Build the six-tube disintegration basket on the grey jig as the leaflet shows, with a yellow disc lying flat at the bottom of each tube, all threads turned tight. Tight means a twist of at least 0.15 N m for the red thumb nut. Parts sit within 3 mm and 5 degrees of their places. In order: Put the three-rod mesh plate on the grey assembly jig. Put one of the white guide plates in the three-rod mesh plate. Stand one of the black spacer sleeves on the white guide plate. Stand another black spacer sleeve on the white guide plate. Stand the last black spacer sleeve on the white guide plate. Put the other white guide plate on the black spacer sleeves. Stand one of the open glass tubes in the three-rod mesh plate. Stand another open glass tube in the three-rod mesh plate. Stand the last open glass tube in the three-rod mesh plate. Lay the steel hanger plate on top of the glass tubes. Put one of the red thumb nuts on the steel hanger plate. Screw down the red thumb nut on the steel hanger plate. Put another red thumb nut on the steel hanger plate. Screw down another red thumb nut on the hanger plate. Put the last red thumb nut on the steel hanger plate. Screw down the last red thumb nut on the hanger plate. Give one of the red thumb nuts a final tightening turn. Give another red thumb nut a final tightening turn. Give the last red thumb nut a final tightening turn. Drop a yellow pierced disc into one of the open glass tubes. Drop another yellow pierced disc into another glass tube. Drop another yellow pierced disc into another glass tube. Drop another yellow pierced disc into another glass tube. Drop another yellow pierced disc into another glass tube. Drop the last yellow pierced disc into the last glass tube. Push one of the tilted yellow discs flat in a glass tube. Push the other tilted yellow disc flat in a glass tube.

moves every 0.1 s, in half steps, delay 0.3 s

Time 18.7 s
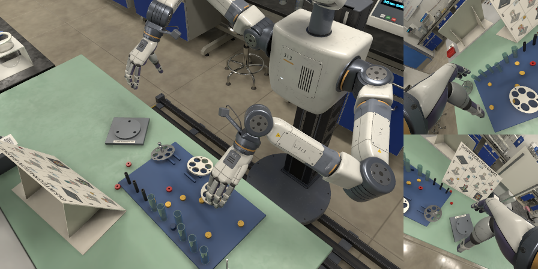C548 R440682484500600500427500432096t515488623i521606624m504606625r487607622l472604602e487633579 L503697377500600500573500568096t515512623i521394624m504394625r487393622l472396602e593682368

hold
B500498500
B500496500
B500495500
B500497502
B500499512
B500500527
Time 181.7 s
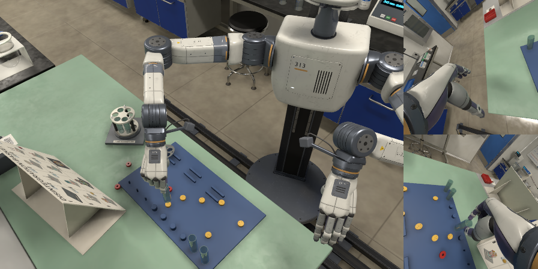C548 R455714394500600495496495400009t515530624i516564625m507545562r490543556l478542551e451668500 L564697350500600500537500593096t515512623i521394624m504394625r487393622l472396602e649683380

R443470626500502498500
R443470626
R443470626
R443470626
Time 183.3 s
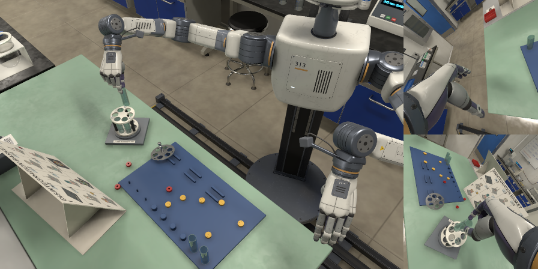C548 R412696491500600494495494400009t515530624i516564625m507545562r490543556l478542551e470681560 L564697350500600500537500593096t515512623i521394624m504394625r487393622l472396602e649683380

R500532500
hold
hold
R500500500
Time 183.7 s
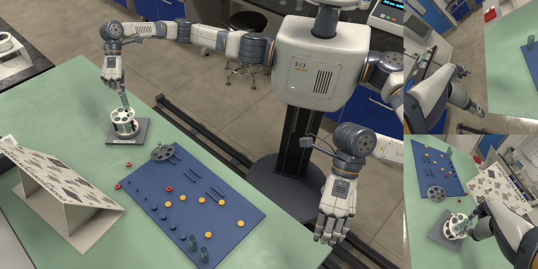C548 R410704493501600495495495400009t515530624i516564625m507545562r490543556l478542551e472683562 L564697350500600500537500593096t515512623i521394624m504394625r487393622l472396602e649683380

hold
R500502500
R502506500498500502500
R502508500
R502508500
R500508500
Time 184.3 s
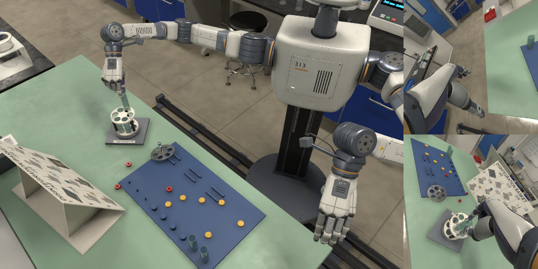C548 R411705493500600494495495400009t515530624i516564625m507545562r490543556l478542551e473684562 L564697350500600500537500593096t515512623i521394624m504394625r487393622l472396602e649683380

R500508498
R500508500
R500508500
R500508500
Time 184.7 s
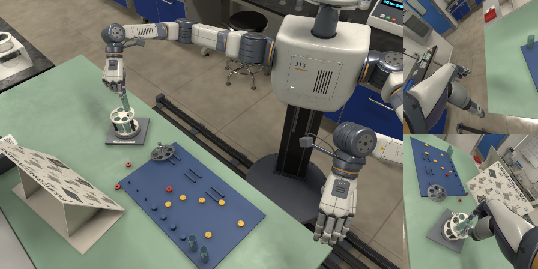C548 R411707493499600494495494400009t515530624i516564625m507545562r490543556l478542551e473684563 L564697350500600500537500593096t515512623i521394624m504394625r487393622l472396602e649683380

R500500500
hold
hold
Rt502512497
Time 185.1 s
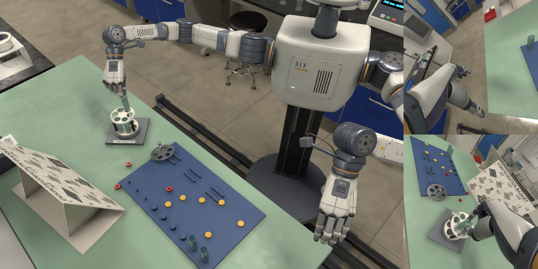C548 R411708493499600494495493400009t515530624i516564625m507545562r490543556l478542551e473684563 L564697350500600500537500593096t515512623i521394624m504394625r487393622l472396602e649683380

hold
hold
R500494500
R500488500
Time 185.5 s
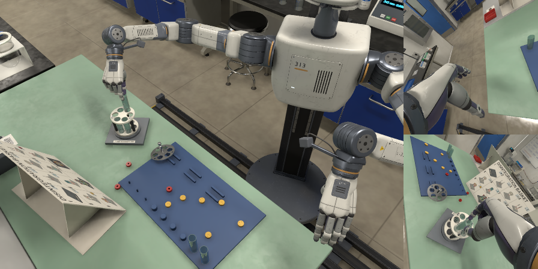C548 R411708493499600494495494400009t515530624i516564625m507545562r490543556l478542551e473684563 L564697350500600500537500593096t515512623i521394624m504394625r487393622l472396602e649683380

R500488498
hold
hold
hold
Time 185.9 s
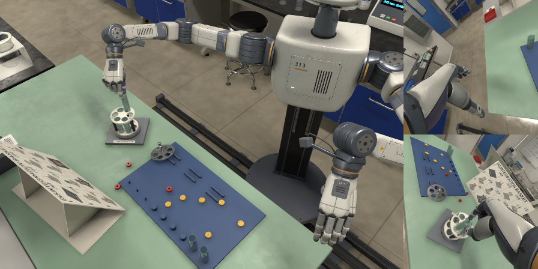C548 R411707493500600494495494400009t515530624i516564625m507545562r490543556l478542551e473684563 L564697350500600500537500593096t515512623i521394624m504394625r487393622l472396602e649683380

hold
R500500502498500502500
R500500502498500504500
R500504502
R500506500
R500508500
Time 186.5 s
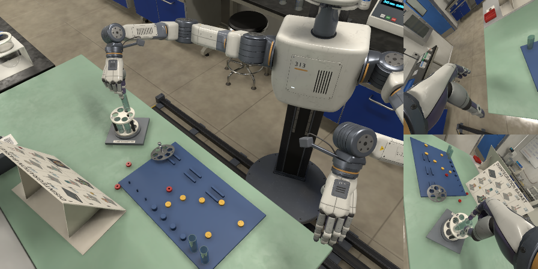C548 R411706493499600493496493400009t515530624i516564625m507545562r490543556l478542551e473684563 L564697350500600500537500593096t515512623i521394624m504394625r487393622l472396602e649683380

R500508500
R500508500
R500508500
R500508500
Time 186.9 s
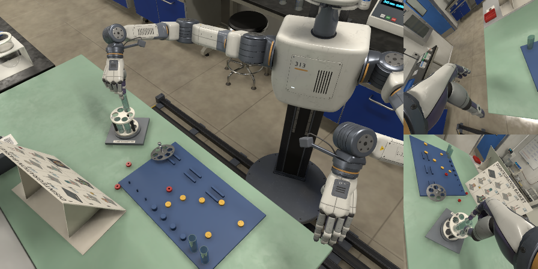C548 R411707493498600493496493400009t515530624i516564625m507545562r490543556l478542551e474684564 L564697350500600500537500593096t515512623i521394624m504394625r487393622l472396602e649683380

R500500500
R498498500
hold
hold
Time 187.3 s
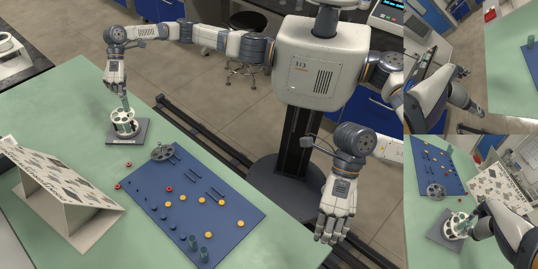C548 R411708493498600493496493400009t515530624i516564625m507545562r490543556l478542551e474684564 L564697350500600500537500593096t515512623i521394624m504394625r487393622l472396602e649683380

hold
hold
R500494500
R500488500
hold
